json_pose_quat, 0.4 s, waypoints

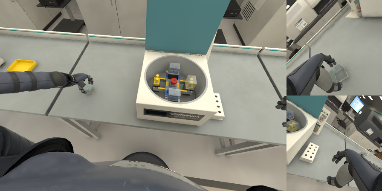R 376 -422 280, 0 0 -100, 99 -15 0, 50, tips 15 14 124, 24 78 125, 6 80 125, -10 41 66, -22 39 59. L 476 442 52, 0 0 -100, -100 3 0, 59, tips 15 -9 124, 24 -84 125, 6 -84 125, -10 -40 66, -21 -39 59. Base. Camera 117 14 666, 51 11 -85, 21 -98 0
{"right": {"position": [0.376, -0.422, 0.280], "rotation": [0.000, -0.759, -0.651, 0.002], "gripper": 0.050, "thumb": [0.015, 0.014, 0.124], "index": [0.024, 0.078, 0.125], "middle": [0.006, 0.080, 0.125], "ring": [-0.010, 0.041, 0.066], "little": [-0.022, 0.039, 0.059]}, "left": {"position": [0.476, 0.442, 0.052], "rotation": [0.002, -0.697, 0.717, 0.001], "gripper": 0.059, "thumb": [0.015, -0.009, 0.124], "index": [0.024, -0.084, 0.125], "middle": [0.006, -0.084, 0.125], "ring": [-0.010, -0.040, 0.066], "little": [-0.021, -0.039, 0.059]}, "base": [0.000, 0.000, 0.000]}

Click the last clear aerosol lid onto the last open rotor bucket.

{"right": {"position": [0.376, -0.422, 0.279], "thumb": [0.015, 0.013, 0.124], "index": [0.024, 0.079, 0.125], "ring": [-0.010, 0.041, 0.065], "little": [-0.021, 0.039, 0.059]}, "left": {"position": [0.476, 0.442, 0.049], "gripper": 0.040, "thumb": [0.015, -0.021, 0.124], "index": [0.023, -0.072, 0.125], "middle": [0.006, -0.072, 0.125]}}
